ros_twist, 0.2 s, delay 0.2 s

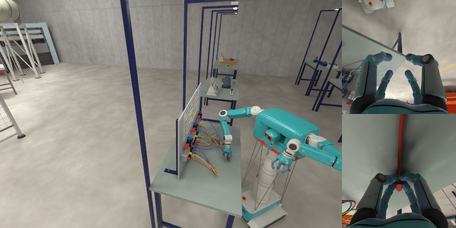R 376 -209 13, 7 24 -97, -54 82 17, 13, tips 0 -9 122, 10 0 122, 0 17 122, -17 0 122. L 378 267 319, 20 -5 -98, -54 83 -15, 44, tips 0 28 123, 29 0 123, 0 -29 123, -29 0 123. Base. Camera 1360 758 1230, -32 -81 -48, -92 38 -2

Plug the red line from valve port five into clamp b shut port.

right_twist: {linear: {x: 0.004, y: -0.002, z: 0.054}, angular: {x: 0.00, y: 0.00, z: 0.00}}
right_gripper: {position: 0.000}
right_thumb: {thumb_x: 0.000, thumb_y: -0.011, thumb_z: 0.015}
right_index: {index_x: 0.014, index_y: 0.000, index_z: 0.028}
right_middle: {middle_x: 0.000, middle_y: 0.012, middle_z: 0.021}
right_ring: {ring_x: -0.012, ring_y: 0.000, ring_z: 0.022}
left_twist: {linear: {x: 0.000, y: 0.000, z: 0.000}, angular: {x: 0.00, y: 0.00, z: 0.00}}
left_gripper: {position: 0.044}
left_thumb: {thumb_x: 0.000, thumb_y: 0.000, thumb_z: 0.000}
left_index: {index_x: 0.000, index_y: 0.000, index_z: 0.000}
left_middle: {middle_x: 0.000, middle_y: 0.000, middle_z: 0.000}
left_ring: {ring_x: 0.000, ring_y: 0.000, ring_z: 0.000}
cmd_vel: {linear: {x: 0.000, y: 0.000}, angular: {z: 0.00}}
